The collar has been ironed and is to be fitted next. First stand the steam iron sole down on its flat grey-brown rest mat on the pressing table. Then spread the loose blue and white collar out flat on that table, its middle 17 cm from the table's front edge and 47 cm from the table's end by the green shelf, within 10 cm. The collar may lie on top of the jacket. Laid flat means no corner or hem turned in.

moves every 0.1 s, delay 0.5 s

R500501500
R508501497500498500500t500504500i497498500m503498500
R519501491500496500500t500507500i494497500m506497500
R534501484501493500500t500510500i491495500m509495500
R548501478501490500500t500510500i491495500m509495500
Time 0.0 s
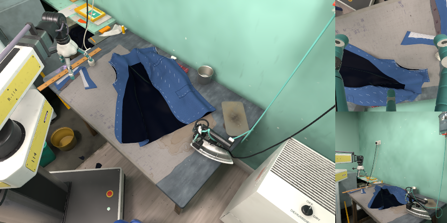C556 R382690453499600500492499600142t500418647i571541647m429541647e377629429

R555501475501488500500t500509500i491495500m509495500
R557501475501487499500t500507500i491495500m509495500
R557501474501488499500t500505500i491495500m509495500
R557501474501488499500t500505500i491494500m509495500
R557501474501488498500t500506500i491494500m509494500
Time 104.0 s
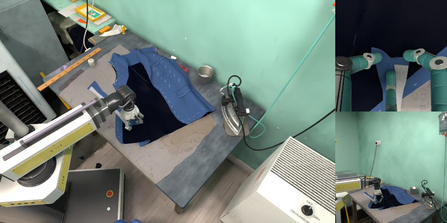C556 R451752406500600501403500477045t500471645i530517646m476513645e431691390

Rt500505499
Rt500503500i499499500m502499500
Rt500501501i502501501m499500501
Rt500499501i503502502m497501502
R500500500t500499501i503502502m497501502
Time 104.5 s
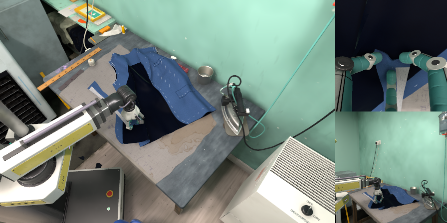C556 R451752406500600501403501477026t500476645i518511644m484510643e432691390

R500496500t500498501i503502502m497502502e500495500
R500490500m497502502e500489500
R500484499t500499501e500483500
R500478499t500497501i502501501m495503501e500480500
R500473500t500495501i504502501m493504501e500478500
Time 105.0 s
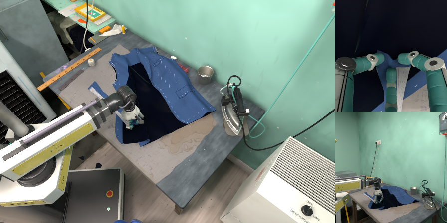C556 R451752406500600501403500477025t500478645i519511645m485509644e432691391

R500506500e500496500
R500516500e500514500
Rm498501500
hold
hold
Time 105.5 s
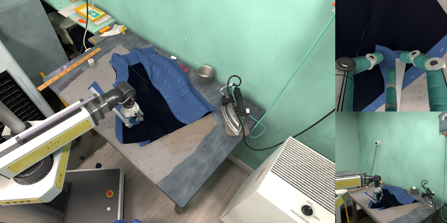C556 R451743406500600500403500477034t500474646i522513646m479512646e432682391

hold
R500497500e500496500
R500491500e500490500
R500484500e500483500
R500478500e500479500
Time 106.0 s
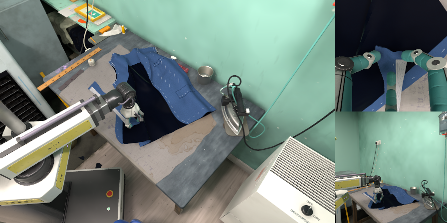C556 R451747406500600500403500477041t500471647i525514647m475515647e432685391

R500473500e500478500
R500473500e500478500
R500473500e500478500
R500473500e500478500
R500473499e500478500
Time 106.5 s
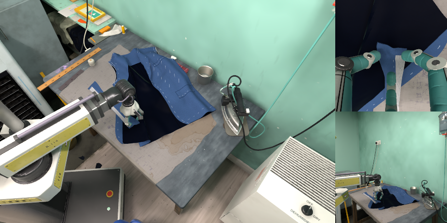C556 R451740406500600500403500477041t500471647i525514647m475515647e432679391

R500474499e500478500
R500473500e500478500
R500473500e500478500
R500476500e500478500
R500482500e500480500
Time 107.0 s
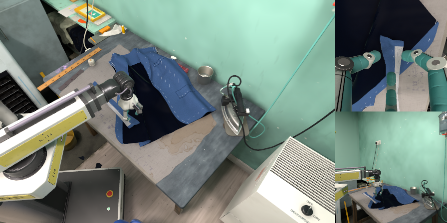C556 R451727406500600500403500477041t500471647i525514647m475515647e432666391

R500491500e500490500
hold
hold
hold
hold
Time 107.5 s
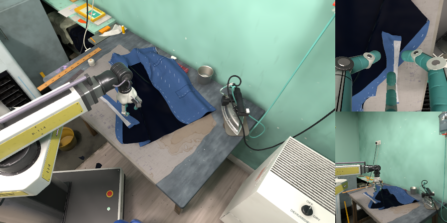C556 R451715406500600500403500477041t500471647i525514647m475515647e432654390

hold
hold
hold
hold
hold
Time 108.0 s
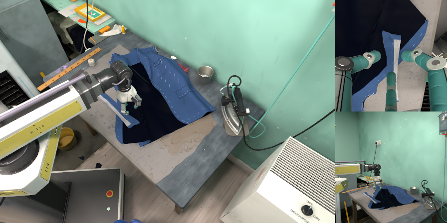C556 R451715406500600500403500477041t500471647i525514647m475515647e432654390

hold
hold
hold
hold
hold
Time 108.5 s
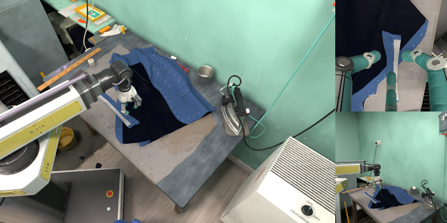C556 R451715406500600500403500477041t500471647i525514647m475515647e432654390

hold
hold
hold
hold
hold
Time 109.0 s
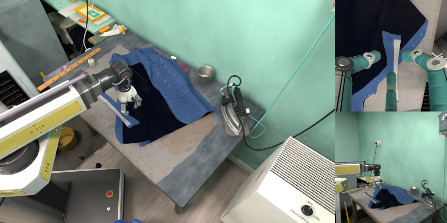C556 R451715406500600500403500477041t500471647i525514647m475515647e432654390

done
